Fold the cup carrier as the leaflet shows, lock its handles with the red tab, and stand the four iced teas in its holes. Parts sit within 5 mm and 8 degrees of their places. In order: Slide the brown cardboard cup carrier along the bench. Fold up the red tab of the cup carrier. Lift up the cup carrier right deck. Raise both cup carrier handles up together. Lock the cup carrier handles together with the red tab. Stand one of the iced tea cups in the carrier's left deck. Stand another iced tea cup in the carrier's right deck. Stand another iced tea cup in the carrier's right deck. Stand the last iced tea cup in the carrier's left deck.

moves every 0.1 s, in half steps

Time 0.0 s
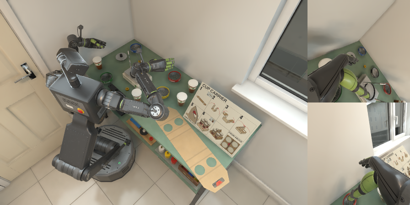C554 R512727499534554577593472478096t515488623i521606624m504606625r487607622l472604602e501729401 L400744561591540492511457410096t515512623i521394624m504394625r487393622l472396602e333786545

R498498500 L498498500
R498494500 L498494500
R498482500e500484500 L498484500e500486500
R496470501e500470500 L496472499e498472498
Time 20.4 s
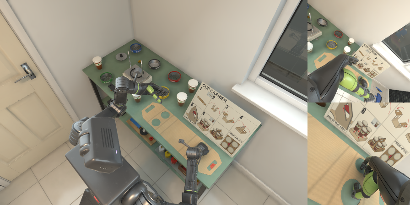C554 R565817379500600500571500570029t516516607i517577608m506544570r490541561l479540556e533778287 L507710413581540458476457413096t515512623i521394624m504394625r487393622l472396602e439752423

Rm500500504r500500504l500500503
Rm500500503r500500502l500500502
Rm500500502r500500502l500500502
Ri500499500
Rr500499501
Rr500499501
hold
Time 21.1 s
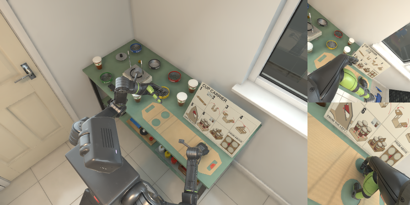C554 R565817379500600500571500570029t516516607i516577607m506543574r490540565l478539559e533778287 L507710413581540458476457413096t515512623i521394624m504394625r487393622l472396602e439752423

hold
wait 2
R498484500
R498470498
R500464498
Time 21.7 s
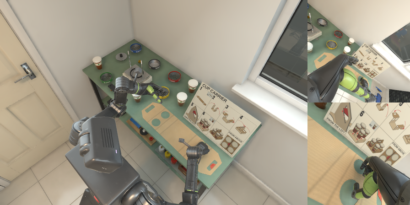C554 R565813379500600500571500570029t516516607i516577607m506543574r490540565l478539559e534777287 L507710413581540458476457413096t515512623i521394624m504394625r487393622l472396602e439752423

R500466500
R498478500
hold
R498498498
hold
R500498498 L498500498t500496501i500505501m500505500r500505500l500503502
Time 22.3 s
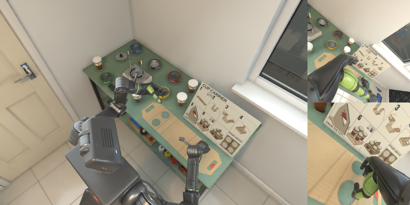C554 R565809379500600500571500570029t516516607i516577607m506543574r490540565l478539559e535776288 L507710413581540458476457413096t515512623i521394624m504394625r487393622l472396602e439752423

R503496494 L503506494504504499500e487506502
R508496489 L510516490511508498500i500505501m500505500r500505500l500503502e475510504
R516496480 L521530485517512497500t500495501m500500501r500503500l500502501e456514508
R523494474 L530540481521518494500t500490502i500504501m500501500e446518508
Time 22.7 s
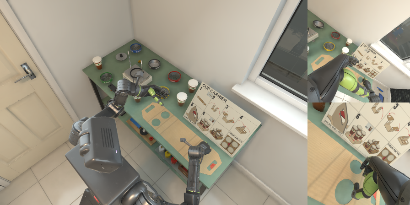C554 R567809377500600500571500570029t516516607i516577607m506543574r490540565l478539559e536776286 L509714412580542456471464411093t515507624i521400626m504399625r488399622l472399604e434754424

R526494470500502498500 L533548475526522492500t500497501i500501500e454526498
R526494468 L535552474528522493500t500495501i500502501m500503500e468534486
R528494467 L537552474528522493500t500493501i500503501m500503500
R528494467 L537552474530522493500t500493501
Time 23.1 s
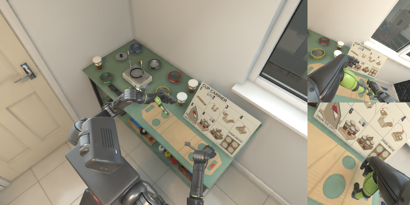C554 R573808370501600500572500569029t516516607i516577607m506543574r490540565l478539559e538774279 L518726407574547453454484412083t515500626i521403627m504401626r488400622l472400605e426761422

R528494468 L537552476530522493500t500496500
R528494468500502500500 L537552476528522491500t500509498i500496499m500499500
R528494468 L535552474528522491500
R526494468 L535552476528522493500
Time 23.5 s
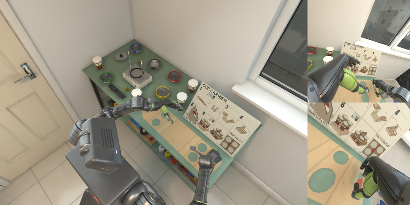C554 R580807363500600500573500569029t516516607i516577607m506543574r490540565l478539559e540772274 L526738401569554452440506420086t515502625i521402626m504401626r488400622l472400605e423767418

R524494470e512484478 L535550476528522493500i500499499
R521494475e511486482 L535550476528520493500
R513496484500502500500e506492491 L535552476528520493500
R506498491 L535552476528522493500
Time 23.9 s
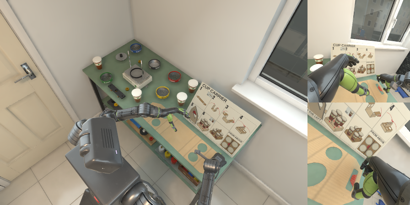C554 R585806358500600500573500568029t516516607i516577607m506543574r490540565l478539559e542769269 L535750396564561454428525435089t515505624i521401625m504401626r488400622l472400605e422769416

L535550476528522493500
L535550476528522493500
L535550476528522493500
L535552476528520493500
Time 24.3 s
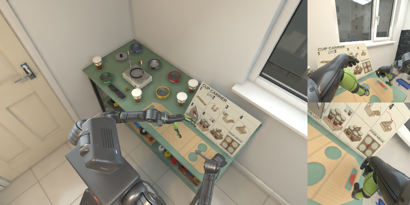C554 R585806358500600500573500568029t516516607i516577607m506543574r490540565l478539559e542769269 L543762391559568457420541456090t515505624i521401625m504401626r488400622l472400605e425769416

L535552476528520493500
L535550476528522493500
L534550478528522493500
L534552478528522493500
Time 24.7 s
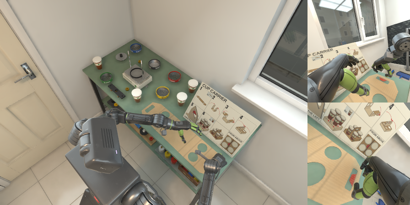C554 R585806358500600500573500568029t516516607i516577607m506543574r490540565l478539559e542769269 L552774386556574463417552480090t515505624i521401625m504401626r488400622l472400605e431765417

L535552476528522493500
L533550475528520493500
L533550475528520493500
L534550478528522493500
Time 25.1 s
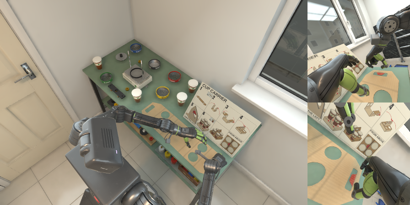C554 R585806358500600500573500568029t516516607i516577607m506543574r490540565l478539559e542769269 L560786380555578470419558505090t515505624i521401625m504401626r488400622l472400605e441758418

L532548479526522492500
L529544483523518494500
L521534485519514495500
L512520490513510496500
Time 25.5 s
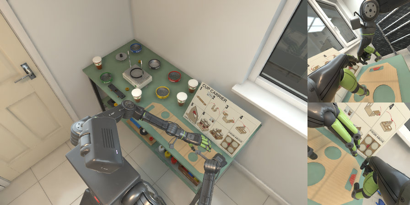C554 R585806358500600500573500568029t516516607i516577607m506543574r490540565l478539559e542769269 L567796376555580477424559527090t515505624i521401625m504401626r488400622l472400605e456746417

L503508496506504499500
hold
hold
hold
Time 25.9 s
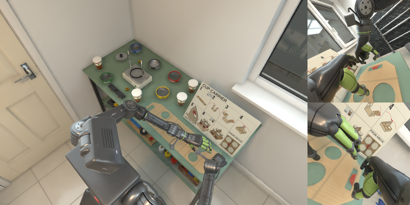C554 R585806358500600500573500568029t516516607i516577607m506543574r490540565l478539559e542769269 L568798376555581478425559530090t515505624i521401625m504401626r488400622l472400605e458744416

hold
hold
L496496497
L494494497
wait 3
Lt505498501i500497499m500499500
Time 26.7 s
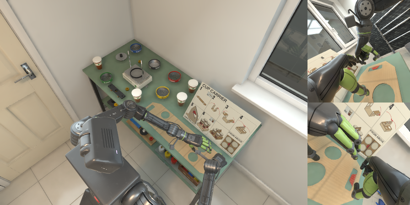C554 R585806358500600500573500568029t516516607i516577607m506543574r490540565l478539559e542769269 L568797375555581478425559530090t515505624i521401625m504401626r488400622l472400605e457745416

Lt531480501i501490497m500491499r500497499
Lt554451488i503471486m500475496r499485497l498495498
Lt552426469i505463477m500462488r497471490l494490494
Lt519417454i505468476m500458479r496464481l491484488
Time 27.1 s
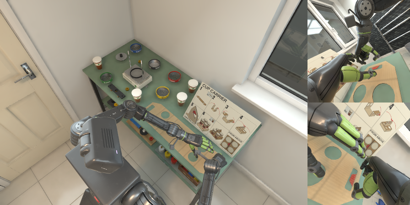C554 R585806358500600500573500568029t516516607i516577607m506543574r490540565l478539559e542769269 L568797375555581478425559530072t569462615i524374613m504376622r486384618l470396602e457745416

Lt488435460i503483484m500476486r496471480l491484486
Lm500488490
Lt489488493i499502502m500499498l497492492
Lt496505505i493523520m500520512r500507506l499500499
